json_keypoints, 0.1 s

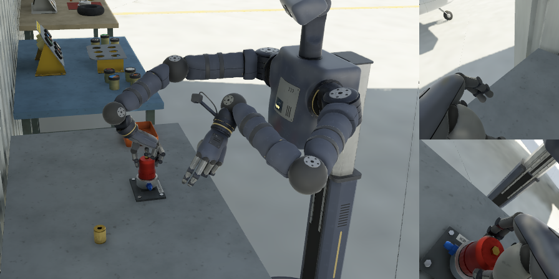R 541 -160 103, 0 1 -100, -100 5 0, 45, tips 17 18 124, 24 78 125, 7 78 125, -10 43 56, -22 42 51. L 519 192 238, 39 -22 -89, -49 -87 0, 64, tips 15 -7 125, 24 -87 126, 6 -86 125, -10 -40 66, -21 -39 60. Base. Camera 1007 1441 962, -36 -83 -42, -92 38 4
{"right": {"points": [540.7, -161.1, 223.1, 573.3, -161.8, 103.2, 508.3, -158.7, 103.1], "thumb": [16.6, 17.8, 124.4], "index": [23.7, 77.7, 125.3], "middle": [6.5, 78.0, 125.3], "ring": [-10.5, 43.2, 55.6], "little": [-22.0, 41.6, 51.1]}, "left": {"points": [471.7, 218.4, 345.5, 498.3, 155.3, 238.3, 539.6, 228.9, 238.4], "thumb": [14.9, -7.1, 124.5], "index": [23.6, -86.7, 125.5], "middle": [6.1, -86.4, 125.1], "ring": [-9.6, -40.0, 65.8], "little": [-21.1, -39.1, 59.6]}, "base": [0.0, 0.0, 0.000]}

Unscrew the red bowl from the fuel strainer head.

{"right": {"points": [539.2, -160.5, 226.1, 564.6, -161.2, 106.1, 514.5, -158.8, 106.0], "thumb": [16.5, 38.8, 120.4], "index": [22.7, 67.7, 124.3], "middle": [6.5, 68.0, 123.3], "ring": [-10.7, 43.6, 55.3], "little": [-21.6, 41.6, 51.1]}, "left": {"points": [470.3, 218.7, 346.1, 497.0, 155.5, 239.0, 538.3, 229.2, 239.2], "thumb": [15.2, -7.5, 124.3], "index": [23.6, -86.9, 125.5], "middle": [6.0, -86.8, 125.7], "ring": [-9.7, -40.0, 65.5], "little": [-20.9, -39.1, 59.8]}}
